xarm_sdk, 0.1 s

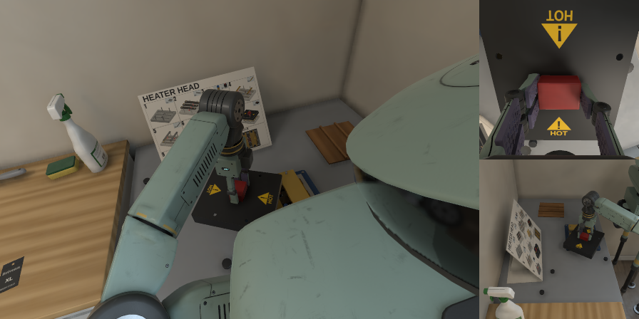R 491 138 983, 0 0 -100, -86 51 0, 50. Base. Camera 106 176 1459, 71 -10 -69, -25 -96 -11
arm.set_servo_cartesian([490.7, 138.0, 983.0, 179.8, 0.0, -120.8])
arm.set_gripper_position(351)
base.move(0.0, 0.0, 0.0)

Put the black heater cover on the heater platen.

arm.set_servo_cartesian([489.7, 100.6, 990.0, 179.8, 0.0, -111.9])
arm.set_gripper_position(267)
